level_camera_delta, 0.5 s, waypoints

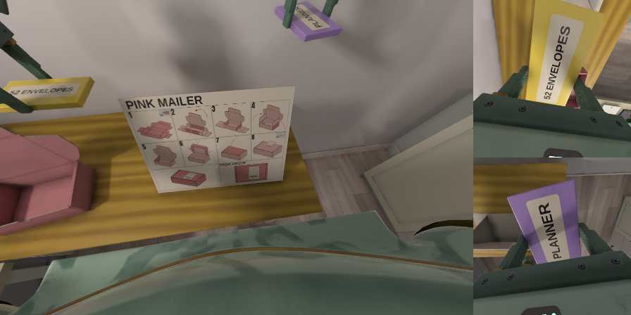R 158 162 442, 0 100 1, 94 0 34, 88. L -414 219 270, 0 100 1, 10 1 -100, 79. Base. Head -8 62. Camera 1303, 0 88 47, 100 0 0

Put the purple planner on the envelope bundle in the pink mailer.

R465519326499439499492 L527511370499476499494 B500500500
